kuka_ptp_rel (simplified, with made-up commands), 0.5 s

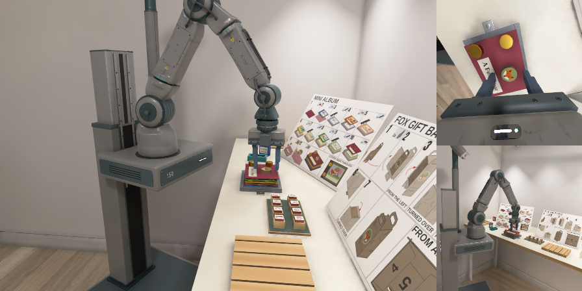R joints -16 23 -7 124 6 32 81, 464 71 66, 1 1 -100, 97 23 2, 58. Torso joints 479. Base. Camera 791 -773 370, -50 83 -26, 86 52 0

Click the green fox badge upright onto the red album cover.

PTP_REL {A1 -2.65, A2 -17.06, A3 -1.96, A4 10.59, A5 -2.74, A6 -10.71, A7 2.48}
GRIP(76.5)
